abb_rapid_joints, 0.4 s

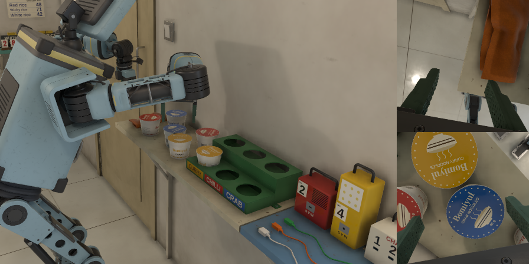R joints 129 28 -98 102 -78 90 15, 471 -112 122, -6 -8 -100, -85 53 1, 106. L joints 132 62 -100 126 -88 86 -115, 426 269 123, 11 1 -99, 1 -100 -1, 60. Torso joints 407. Base. Camera -281 -1426 692, 50 78 -38, 85 -53 3
T_ROB_R: MoveAbsJ [128.8,27.6,-98.5,102.0,-78.2,90.4,15.4], vmax, fine, tool0;
T_ROB_R: g_MoveTo 106.1;
T_ROB_L: MoveAbsJ [132.2,61.6,-100.2,126.2,-87.5,86.2,-115.4], vmax, fine, tool0;
T_ROB_L: g_MoveTo 59.8;
Set_torso [407.2];
Set_base [0.0,0.0,0.0];

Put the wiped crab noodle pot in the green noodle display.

T_ROB_R: MoveAbsJ [126.2,24.0,-98.5,101.0,-81.4,88.9,5.1], vmax, fine, tool0;
T_ROB_L: MoveAbsJ [132.2,61.7,-100.2,126.2,-87.6,86.2,-115.5], vmax, fine, tool0;
Set_base [0.1,0.0,0.0];
